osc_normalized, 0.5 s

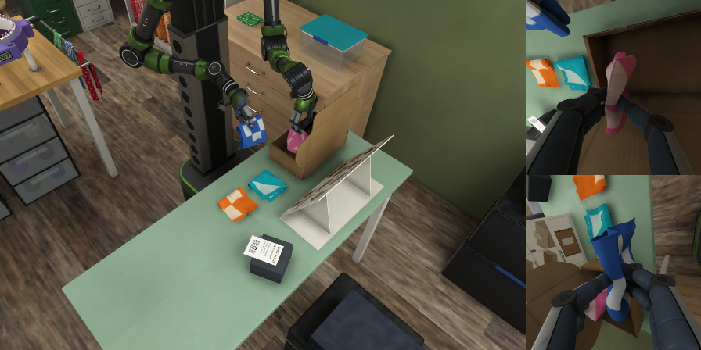R 382 -162 186, 56 2 -83, -82 12 -56, 0, tips 0 -7 143, 12 9 146, -12 9 145. L 528 -31 179, 9 -27 -96, 23 94 -25, 0, tips 0 9 147, 12 -7 148, -12 -6 148. Base. Camera 1191 -919 1204, -44 46 -77, 70 71 2

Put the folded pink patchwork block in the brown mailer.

[0.000, 0.000, 0.000, 0.000, 0.000, 0.000, 1.00, 0.000, 0.000, 0.000, 0.000, 0.000, 0.000, 0.000, 0.000, 0.000, 0.021, 0.038, -0.389, -0.149, 0.192, 0.262, 1.00, 0.000, 0.000, 0.000, 0.000, 0.000, 0.000, 0.000, 0.000, 0.000, 0.000, 0.000, 0.000]
